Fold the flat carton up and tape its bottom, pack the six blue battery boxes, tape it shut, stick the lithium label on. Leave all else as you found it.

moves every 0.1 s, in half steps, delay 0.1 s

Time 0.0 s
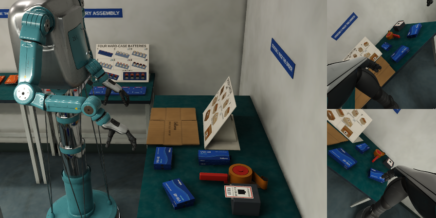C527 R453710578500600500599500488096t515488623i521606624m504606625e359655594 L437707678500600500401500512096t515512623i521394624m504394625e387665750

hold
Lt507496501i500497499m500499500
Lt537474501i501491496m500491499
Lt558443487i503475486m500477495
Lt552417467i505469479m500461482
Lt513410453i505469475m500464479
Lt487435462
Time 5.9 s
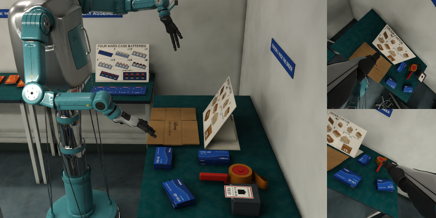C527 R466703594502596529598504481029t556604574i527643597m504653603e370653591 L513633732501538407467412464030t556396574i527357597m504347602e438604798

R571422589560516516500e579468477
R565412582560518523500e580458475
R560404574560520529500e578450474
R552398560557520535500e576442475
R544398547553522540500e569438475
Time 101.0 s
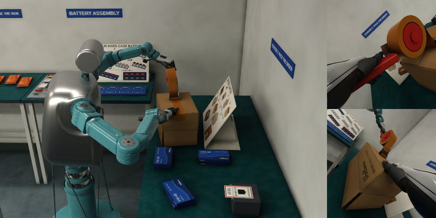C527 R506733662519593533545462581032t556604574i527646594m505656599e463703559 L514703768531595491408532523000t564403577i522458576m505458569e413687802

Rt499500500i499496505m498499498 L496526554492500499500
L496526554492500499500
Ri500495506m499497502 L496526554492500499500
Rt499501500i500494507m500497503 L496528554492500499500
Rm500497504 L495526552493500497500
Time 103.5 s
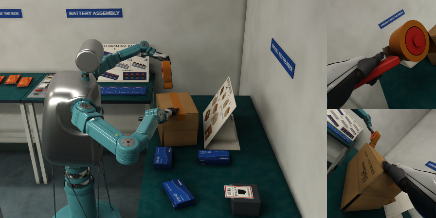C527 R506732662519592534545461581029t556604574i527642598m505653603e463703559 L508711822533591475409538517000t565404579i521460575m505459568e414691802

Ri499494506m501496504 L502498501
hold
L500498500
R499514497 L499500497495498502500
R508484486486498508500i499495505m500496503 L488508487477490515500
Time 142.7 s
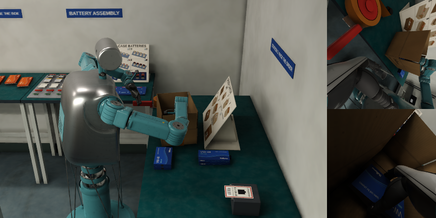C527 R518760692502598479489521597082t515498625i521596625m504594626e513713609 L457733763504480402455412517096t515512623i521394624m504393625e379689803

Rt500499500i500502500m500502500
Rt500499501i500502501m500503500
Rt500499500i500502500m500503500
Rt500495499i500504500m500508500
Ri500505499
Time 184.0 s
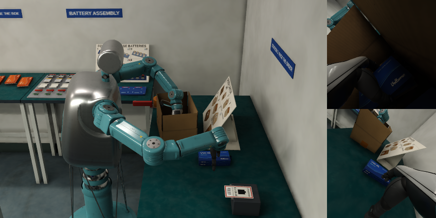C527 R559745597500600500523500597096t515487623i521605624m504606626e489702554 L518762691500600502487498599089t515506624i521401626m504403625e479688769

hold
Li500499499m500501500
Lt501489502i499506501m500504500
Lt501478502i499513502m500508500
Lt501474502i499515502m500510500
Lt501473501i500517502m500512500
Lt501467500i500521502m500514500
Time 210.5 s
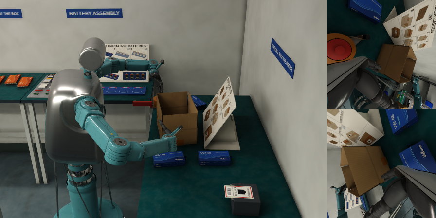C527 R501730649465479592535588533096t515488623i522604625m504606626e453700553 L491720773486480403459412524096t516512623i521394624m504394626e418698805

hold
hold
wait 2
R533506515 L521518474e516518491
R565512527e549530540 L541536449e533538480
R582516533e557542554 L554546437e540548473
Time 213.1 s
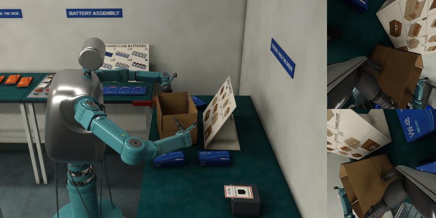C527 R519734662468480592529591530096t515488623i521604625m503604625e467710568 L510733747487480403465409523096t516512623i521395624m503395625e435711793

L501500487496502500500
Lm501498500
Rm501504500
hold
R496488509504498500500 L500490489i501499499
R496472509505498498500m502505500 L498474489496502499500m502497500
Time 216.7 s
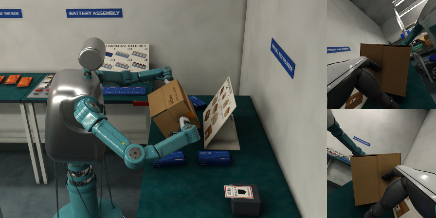C527 R520735653483581556510445583096t516488623i521603625m504605626e467723576 L508735753496582442471555579096t516512623i521396625m504393626e438716789

R503514510491494434500i504511495 L508516490523506438500e462518522
R503514510490496441500i503512495m498509498 L506516489523504445500m501492498
R501518509492498454500m499510498 L504516489518502458500i501488495
R498520510493498467500 L503518486511502470500m500492497
R498526512493498478500i502510495 L503518486508502479500
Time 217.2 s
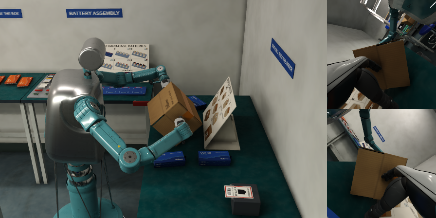C527 R523738652521583551484451586096t516488623i522607624m503609625e462726571 L511739754532584455495549587096t516512623i520395625m505393626e429720793

R498530512493498485500m501506499 L502524484508502486500i502488494
R497532514493498489500i502508496 L502530484509502488500m501494498
R495534513493498491500m502504499 L503534482510502491500
R495536513492498493500 L503536482508502495500m502497500
R497534514494498493500i502507496m503504499 L501538481508502497500m502498500
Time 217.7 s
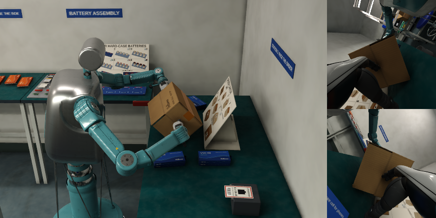C527 R524743652530580551479453586096t515487623i521607624m503608625e459728571 L512742755542580456500548588096t516512623i516391622m504389624e426723793

R499528504m503504499 L499536491i506493497m501500500
R500520489m503503499 L497530507i508495499m501502501
R504510474i501506497m502502500 L498516523i507496498m500505501
R503502463i499501499m500499500e494482481 L495502535i505500500m499505501
R503500469i499497501m499496501 L495498530i500506503
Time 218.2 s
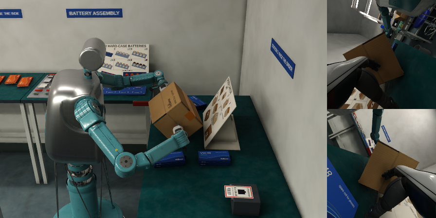C527 R524747648530581551478454586096t515488623i523610623m506611624e458729570 L511747758541581458501546589096t515512623i523387621m505391625e425724793

R502500484i499497501 L497500518i498507503
R502500494m499497501
hold
hold
hold
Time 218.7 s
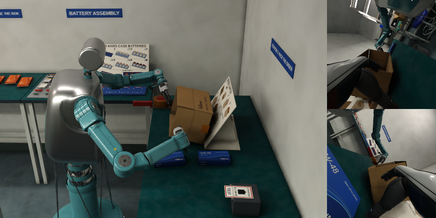C527 R524747645531581550478455587096t515488623i521603625m504607625e457727568 L510747761541581459501545589096t516512623i522394624m504393625e425723794

hold
hold
hold
hold
hold
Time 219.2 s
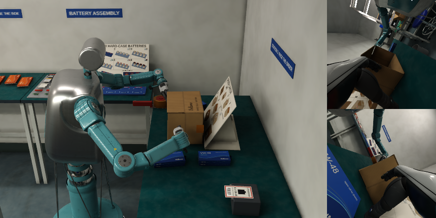C527 R524747645531581550478455587096t516488623i522603625m504607625e457727568 L510747761541581459501545590096t516512623i522394624m504393625e425723794

hold
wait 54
R490498488502504524500 L479494499491496522500
R481496478503508548500 L458488497485492546500
R476494474505508560500 L446486496481490557500e482484519
R476496474505508560500 L446486496479492556500
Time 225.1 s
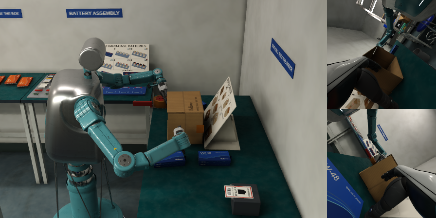C527 R521746642514585550492451587096t516488623i522604625m504607625e457725567 L504745761526585455488550586096t516512623i522394624m504393625e423721796

R476498472505508560500 L448488497479492556500
R476498472505508560500 L448488495481492557500
R476500474505508560500 L446490495480492559500
R476500474505508560500 L446490496480490559500
R476502474505508560500 L446490496479490556500
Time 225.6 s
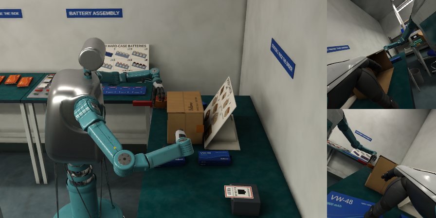C527 R513746635472579555526451583096t516488623i522604625m504607625e457724565 L488742759486578439454549574096t516512623i522394624m504393625e416719800

R474502473505508560500e493494489 L446490496479492556500e464488516
R474502473505508560500 L444492496481492557500
R474502473505508560500 L444492496481492557500
R472504472505508560500 L444494496479490556500
R472504472505508560500 L444494496479490556500
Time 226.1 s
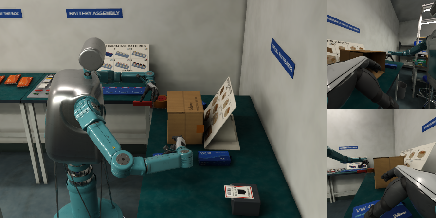C527 R505745628440551562555470578096t516488623i522604625m504607625e454724563 L473738757458551425427530561096t516512623i521394624m504393625e406717804

R472504472505508560500 L442494495481492557500
R473504475505506555500 L446494495482492553500
R482502485502504535500 L465496497487496534500
hold
L500500500499500502500
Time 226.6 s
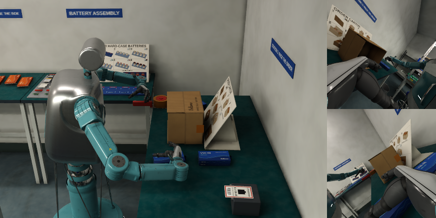C527 R499744623428520567567493574096t516488623i522604625m504607625e449724560 L460736756449520417416507553096t516512623i521394624m504393625e397712806

R500502500500500500500
L500500500
hold
B504505497
B511516491
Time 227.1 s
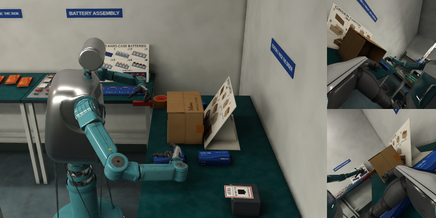C527 R498744623428520567567494574096t516488623i522604625m504607625e449724560 L460736756449519416416506553096t516512623i521394624m504393625e397712807

B518528485
B524538480
B529545477
B532549474
R502500501 B533549474
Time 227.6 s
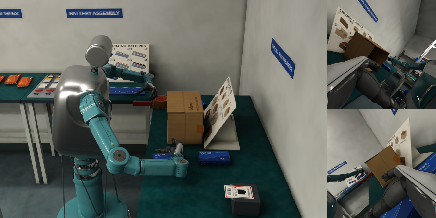C527 R504744635433520572572494569096t516488623i522604625m504607625e451724578 L475736770443520420420506559096t516512623i521394624m504393625e418712828

B531546475
B527540478
B521532482
B514522488
B506510495
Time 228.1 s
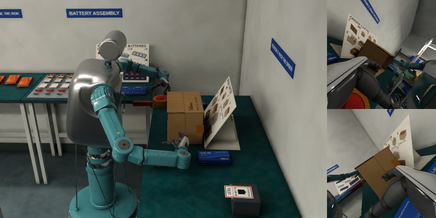C527 R512744649439520577578494563096t516488623i522604625m504607625e454724595 L495736787436519425425506566096t516512623i521394624m504393625e440712847

hold
hold
hold
hold
hold
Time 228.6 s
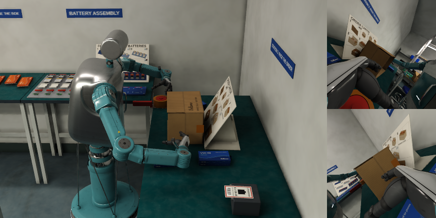C527 R512744650440520577578494562096t516488623i522604625m504607625e454724595 L495736787436520426425506566096t516512623i521394624m504393625e441712847

hold
hold
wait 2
R534500506 L535508475
R569500516 L572516450e562564455
R587500520 L592522439e578570440
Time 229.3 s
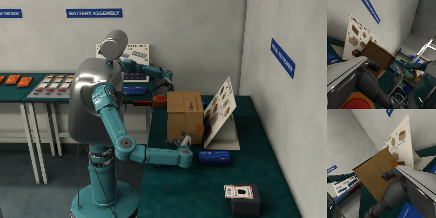C527 R519744651440520577578494562096t516488623i522604625m504607625e460726600 L502737782436519426425506566096t516512623i521394624m504393625e447719843

R578500519 L589520440e581550439
R547498511 L585518438
R518498505 L587520439
L584520442
R500500500 L575518449
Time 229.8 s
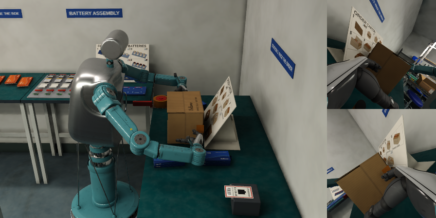C527 R530744654440520577578494562096t516488623i522604625m504607625e471726608 L526743767436519426426506566096t516512623i521394624m504393625e469728824

L550512465
L523506483
L508502497
hold
L500500500
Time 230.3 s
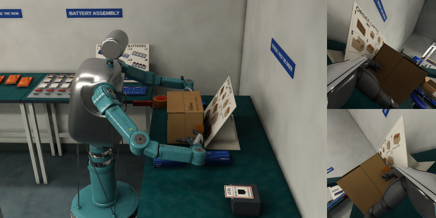C527 R530744654440520577578494562096t516488623i522604625m504607625e471726608 L533744762436519426425506566096t516512623i521394624m504393625e476728817

hold
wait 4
R499500502 L499500497
R497500518 L498500482
R497500535 L498500467
R498500538 L496500464
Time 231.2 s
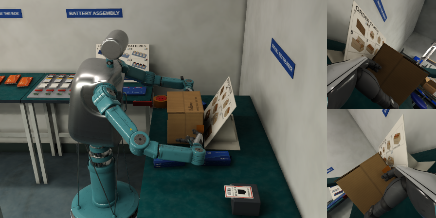C527 R530744656440520577578494562096t516488623i522604625m504607625e471727608 L532744759436520426425506566096t516512623i521394624m504393625e476729817

R499500530 L498500471
R500500517
Ri500504499 L496502488
Ri500506498 Li500495498
Rm500504499 Li500494498
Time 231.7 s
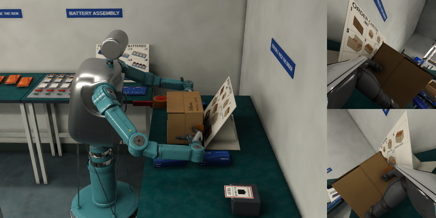C527 R530744660441520579579494561096t516488623i521601626m504604626e470728608 L533744756438519424424506564096t516512623i521399625m504394625e475730817

R496502511500496500500i500507497 Li500493497
Ri500508497m500505499 Li500493498m501499500
Ri500508497 L495500490
R496492509i500509496 L493492489i500493497m501498500
R493482508500494500500i500510496m500505500 L488484487501504498500i500494498m500498501
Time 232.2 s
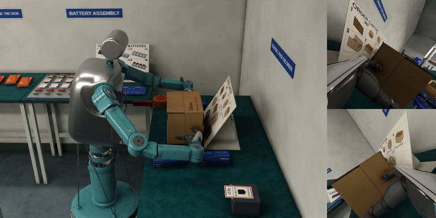C527 R530744660442520579579493560096t516488623i521602626m504604625e469728607 L533744756438519424424506564096t516512623i521398625m504394625e475730817

R489474507499492497500i501510496m500505500 L482476487i500495498e491492518
R487472506500492496500i501510496m501505500 L477470487500504496500i500499500
R487468506500492494500i501510496 L475468486500504494500i501500500
R485468505500490494500 L472468485500504494500i501501501m501495499
R480464503500488489500i502508497m501504500 L466464483500504489500i501501501m501493498
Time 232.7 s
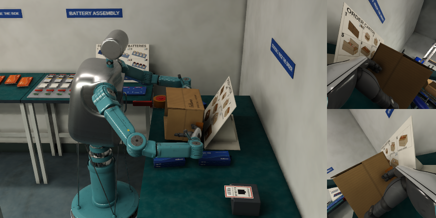C527 R528737659440522577578492562096t516488623i520606624m503607625e467725604 L528737755439522424423509564096t516512623i520401625m504398627e470728824

R476460502500486483500 L461460483499504485500i501500501m501491498
R475460499500484478500e502482490 L457460484501504479500m501490498
R477464500501482475500e504482491 L455462483501506475500i502495499m501488498
R477470500501480470500m501502500 L457470484501506468500m501488498
R478480500498482465500i501505498 L461480483503506465500i502494498m501487498
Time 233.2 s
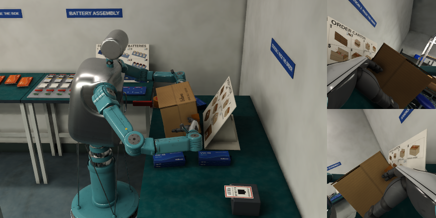C527 R523728657439533572569479569096t515488623i521607624m504608625e466721600 L519728753444533424426521564095t516512623i521405627m505399626e462726832

R480486501497482456500m501502500 L465484485506506457500i501493498m500486497e483490517
R483490500498480450500m501501500 L467488485508508450500m500485497e485488516
R487492501497480445500 L471492487510510446500i501495499m500484497
R490496503496482443500 L473494487512510445500m500485497
R492500503494482442500 L479498488512510445500m500484497
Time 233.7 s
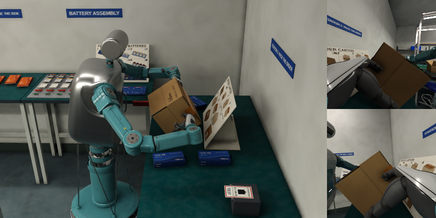C527 R520726654450559564546455577096t515488623i521605624m504606626e465719599 L512726752461559430442544569096t516512623i521402626m505397625e457723837

R494504504493484444500m501502500 L483502489514510446500
R496508505491486445500 L486506491516508446500m500483497
R496512505491488445500 L486510491518506447500m500483497
R498514506491490445500i500510496m500504499e482496487 L489512489519506450500m500483496e489486513
R500514506493494450500 L491514490518506453500m500483496
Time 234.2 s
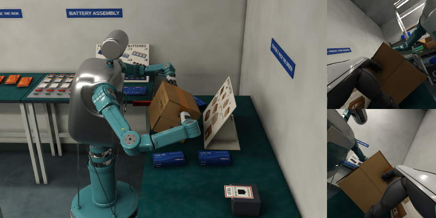C527 R520728653479580556512445583096t515488623i522602625m505604626e462719597 L510728752493580441470555578096t516512623i521401626m504396626e452721840

R500514506492496459500i500513495m500506498 L495514492517506461500i500499499m501482496
R500514506494496466500 L497514492514504469500
R501514509495498473500i500514494m500507499 L500514494512504475500i499498500
R501514509496498477500i500515493 L500516494510504478500i500496500m501482496
R501516509496498481500m499507499 L499516491509502482500i500496499m502482495
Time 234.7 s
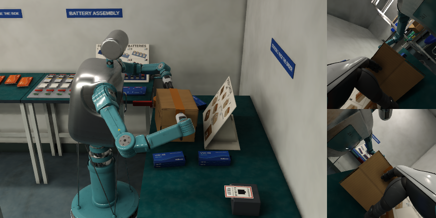C527 R522732652505585552493448585096t516488623i522602625m505604625e457720594 L510732752518585450487552584096t516512623i521399625m503395626e449719842

R500516511497500486500i500515493m499508499 L499516491507502488500i500495498m502482495
R500512511497500490500i500516492 L499512491505502493500i500494498m502482495
R498506510 Li500493497m502481495
Ri500517492m500508498 Li499492497
Rm500509498 L497502490i499491497m502481494
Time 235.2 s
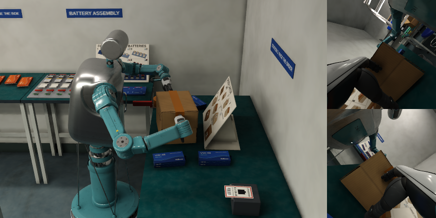C527 R522734652513585551488450586096t516488623i521603625m504605626e455721594 L511734753525585453491551586096t516512623i522398626m504395626e448720842

Ri500518492 L497502490503502499500
L497502490i499490496m502481494
Ri501518491
Ri501518491 Li499490496
Ri501519491m501509498
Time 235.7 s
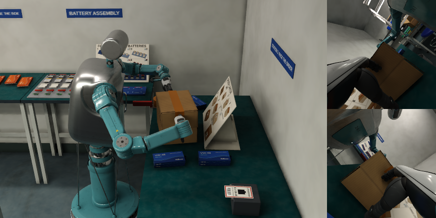C527 R522734651513585551488450586096t516488623i521604625m504606625e455721594 L511734753525584453491551586096t516512623i521396625m504393625e447720843

Li499490496m503483495
hold
R499506515i501518491 L498506489
R499514515i501518491 L498514489i499489495
R497520514m500507499 L496520488m503484495
